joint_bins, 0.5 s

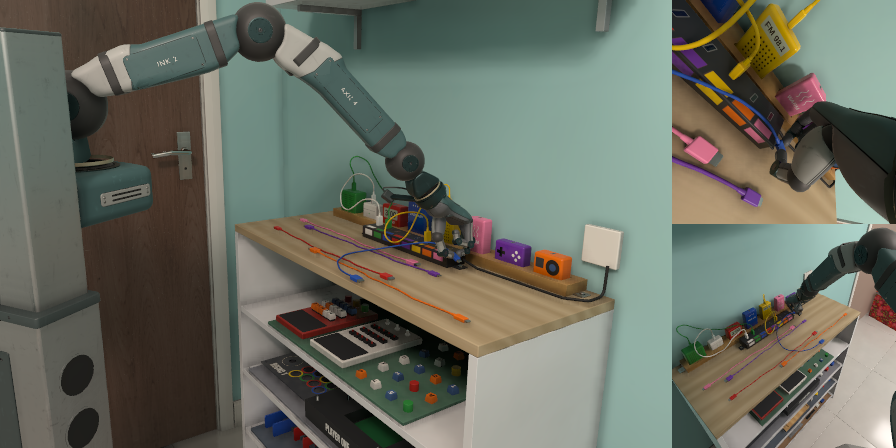R joints 55 63 74 5 -23, 462 -584 23, -15 -19 -97, 79 -61 0, 2, tips 17 34 106, 18 57 108, 7 45 64. Torso joints 712. Base. Camera -671 -816 376, 89 39 -24, 41 -91 1

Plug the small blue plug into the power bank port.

128 132 126 126 128 1 128 128 128 128 128 128 128 128 128 128 128 128 128
